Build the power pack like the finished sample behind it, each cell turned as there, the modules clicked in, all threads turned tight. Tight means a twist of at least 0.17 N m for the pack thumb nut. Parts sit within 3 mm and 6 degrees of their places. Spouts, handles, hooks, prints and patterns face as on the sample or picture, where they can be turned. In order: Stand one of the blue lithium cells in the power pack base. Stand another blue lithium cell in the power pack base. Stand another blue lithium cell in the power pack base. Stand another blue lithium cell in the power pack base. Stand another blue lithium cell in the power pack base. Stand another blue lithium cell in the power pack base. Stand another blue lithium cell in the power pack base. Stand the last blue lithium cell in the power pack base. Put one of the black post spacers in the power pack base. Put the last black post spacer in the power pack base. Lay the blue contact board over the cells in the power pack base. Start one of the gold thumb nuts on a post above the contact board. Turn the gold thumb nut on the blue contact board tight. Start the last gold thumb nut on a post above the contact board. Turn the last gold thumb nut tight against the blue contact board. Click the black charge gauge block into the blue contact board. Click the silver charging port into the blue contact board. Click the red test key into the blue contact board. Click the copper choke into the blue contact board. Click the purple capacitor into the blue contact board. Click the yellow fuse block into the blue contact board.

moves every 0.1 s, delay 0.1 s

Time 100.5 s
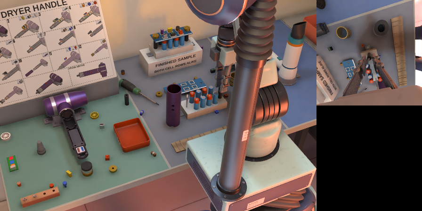C543 R557760549500600500540500408021e550618501

R460487500500491500500
R450496500500489500500
R445501499500488500500
R444504498500488500500
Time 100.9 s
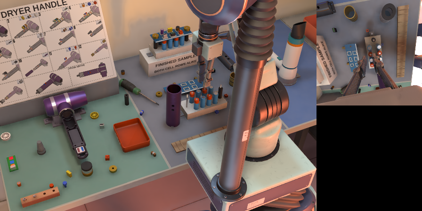C543 R539755549500600500553499415021e544615495

R445504499500489500500
R445504499500489501500
R446505499499488501500
R445505499500488501500
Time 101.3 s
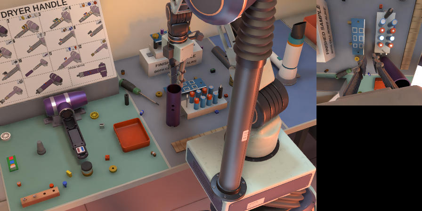C543 R515757548501600499567499426021e534619494

R445505499500488501500
R446505499500488501500
R446506499500488501500
R447506499500489500500
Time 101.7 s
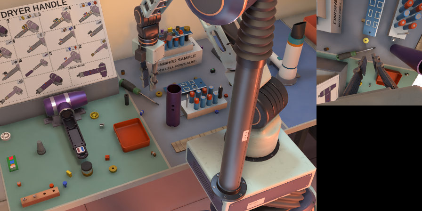C543 R491759547501600499579499439021e523625495

R456507499500491500500
R469508499500493501500
R484508500500496501500
R495506500
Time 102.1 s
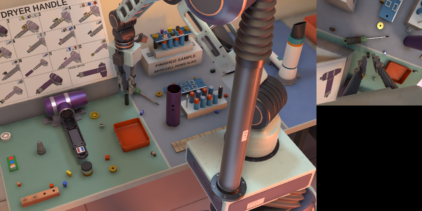C543 R474763547501600499586498449021e514633496

R499503500
hold
hold
hold
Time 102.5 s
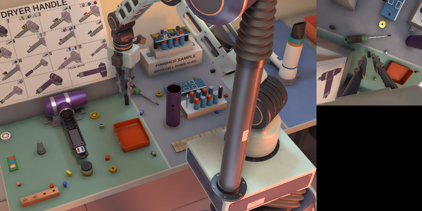C543 R473764547501600499587499450021e513634497

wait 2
R500505500501500500506
R500511500
R500515499
R500514499501500501500
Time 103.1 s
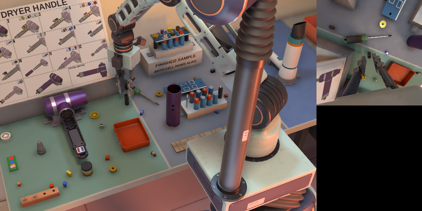C543 R473766547501600499587499450027e512635497

R500511500
R501508500500500500500
R500504501
R500501500
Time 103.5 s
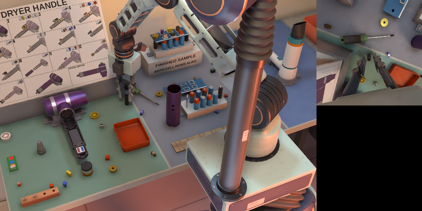C543 R474771547500600500586500450027e511637499

hold
hold
R500500500500500500473
hold
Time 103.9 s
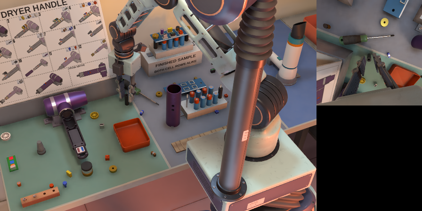C543 R474772547500600500586500450027e511637499

hold
hold
hold
hold
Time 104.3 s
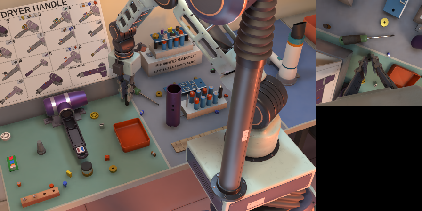C543 R474772547500600500586500450014e511637499

R500498500
R500489500500501500500
R500477500500503500500
R502462499500507500500
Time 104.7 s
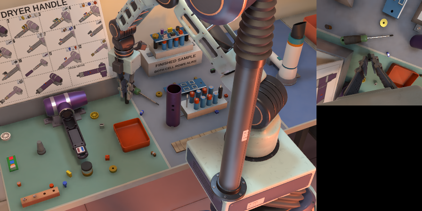C543 R474768547500600500586500449014e512636498

R506452498500510500500
R511447498499511500500
R517449496499511500500
R525454495499511499500
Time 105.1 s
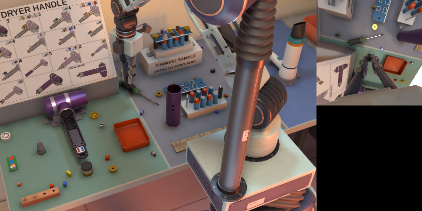C543 R477748546499600500578501437014e518626490

R534460493499511499500
R542471492499511500500
R548482491499511499500
R552492490499511499500
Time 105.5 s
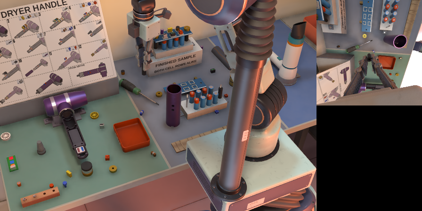C543 R493732543499600500566500425014e531614482

R552500490499511499500
R552508490500511499500
R549514491500511499500
R542525492500511499500
